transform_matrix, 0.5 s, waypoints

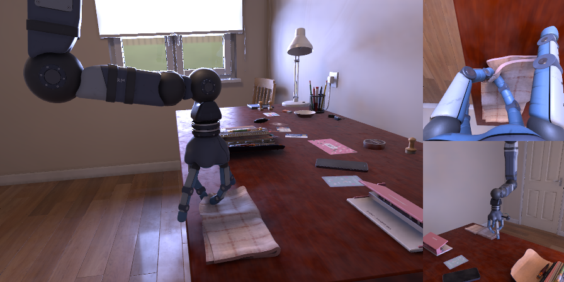R 178 64 777, 0 0 -100, 83 -56 0, 3, tips 0 -10 145, 101 0 140, 0 10 144, -95 0 143. Base. Camera 201 -541 1085, -2 96 -28, 100 1 -4
matrix: 0.561 0.828 -0.003 0.178 0.828 -0.561 -0.001 0.064 -0.002 -0.002 -1.000 0.777; gripper: 0.003; thumb: 0.000 -0.010 0.145; index: 0.101 0.000 0.140; middle: 0.000 0.010 0.144; ring: -0.095 0.000 0.143
base: 0.000 0.000 0.000

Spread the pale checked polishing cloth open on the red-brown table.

matrix: 0.561 0.828 -0.001 0.203 0.828 -0.561 -0.004 0.049 -0.004 0.001 -1.000 0.803; gripper: 0.000; thumb: 0.000 -0.005 0.143; index: 0.100 0.000 0.140; middle: 0.000 0.004 0.142; ring: -0.090 0.000 0.145
